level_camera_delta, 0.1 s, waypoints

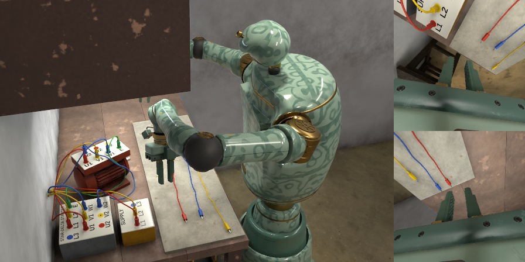R -227 829 1472, -11 96 27, -99 -9 -10, 22. L -101 818 942, 1 94 -34, 84 17 51, 22. Base. Camera 1020, 0 56 83, 100 0 0

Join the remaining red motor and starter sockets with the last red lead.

R506517517510499500500 L515519506492504493500 B500499500
